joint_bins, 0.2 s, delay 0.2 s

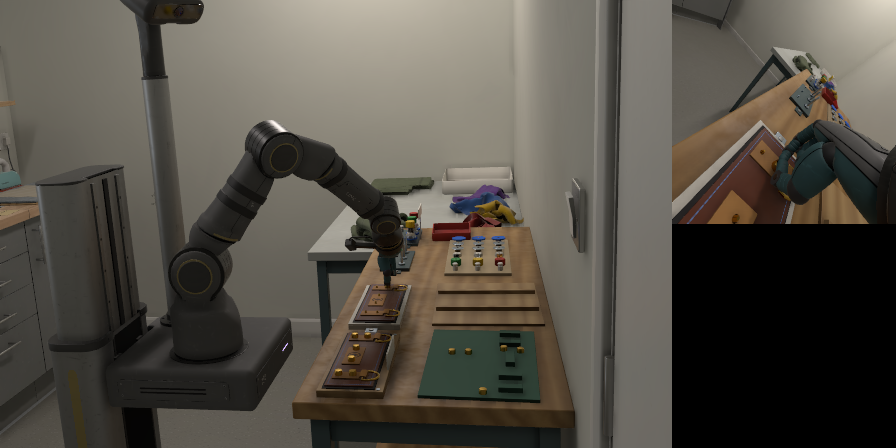R joints -8 29 35 106 29 28 -77, 361 348 24, 1 1 -100, 0 100 1, 0, tips 15 35 89, 16 42 90, 6 37 53. Torso joints 525. Base. Camera 585 -1309 546, -19 96 -22, 98 19 -6

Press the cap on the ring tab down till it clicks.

133 117 130 129 129 138 130 2 123 105 145 122 151 146 128 128 132 128 128 128 128
